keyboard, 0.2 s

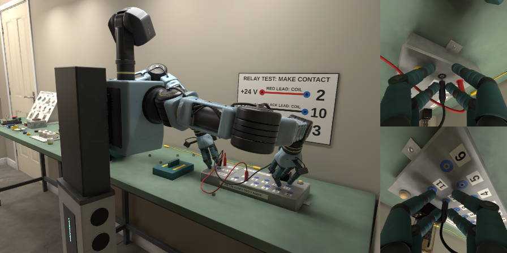R 332 343 844, 1 91 41, -97 10 -21, 24, tips 19 -20 131, 19 20 131, -19 12 132, -19 -11 133. L 106 346 1016, 38 92 1, 14 -7 99, 24, tips 19 20 131, 19 -20 131, -19 -14 131, -19 11 131. Base. Camera 413, 0 19 98, 100 -2 0

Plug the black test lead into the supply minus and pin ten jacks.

L> x1 middle 0 -3 0 ring 0 -3 0
